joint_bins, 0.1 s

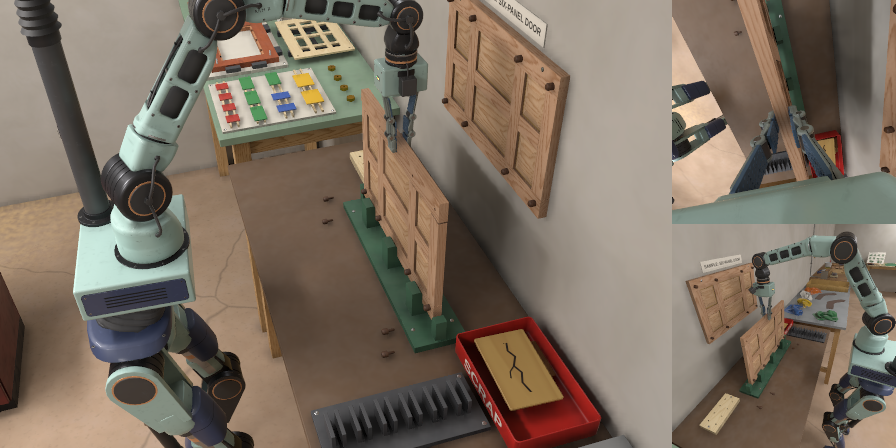R joints -22 31 -18 76 8 76 -90, 573 87 1138, -1 -2 -100, 100 6 -1, 18. Torso joints 409. Base. Camera 199 -1180 1953, 14 77 -62, 98 -21 -5

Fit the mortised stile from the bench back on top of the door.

128 129 128 128 128 127 128 0 128 128 128 128
